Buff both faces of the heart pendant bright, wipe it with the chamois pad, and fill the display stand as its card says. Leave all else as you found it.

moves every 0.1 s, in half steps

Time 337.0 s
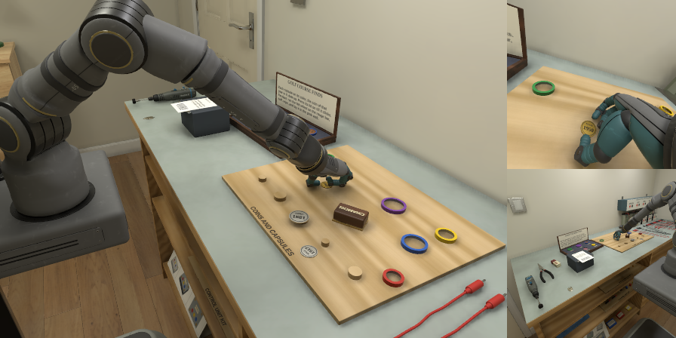C530 R538607425498590543600500505019t513517590i514561592m505536562e451519386

hold
Ri500495500
Ri500497500
Rt500501500
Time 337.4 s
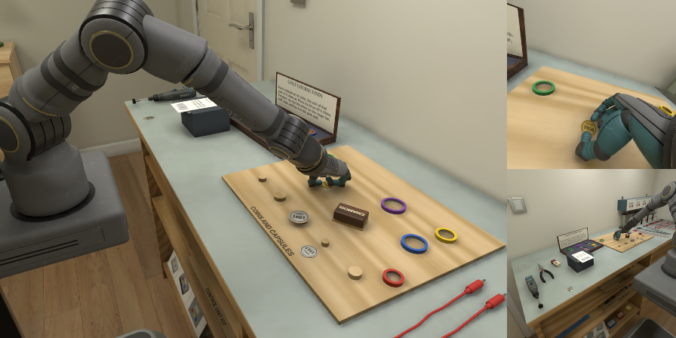C530 R538607425498590543600500505012t514522590i514556592m505536562e451520386

Rt499497500
Rt500500499i501497499m500500499
Rt500503499i501495498m500500497
hold
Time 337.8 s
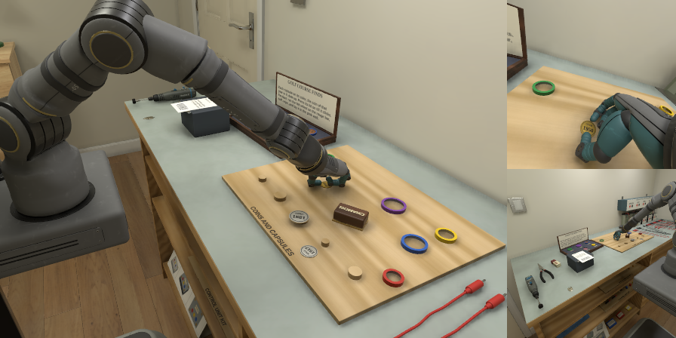C530 R538607425498590543600500505012t514521590i515555591m505536562e451520386

Rm500500497
R500496500m500500497
R500488500
R500486500m500500497
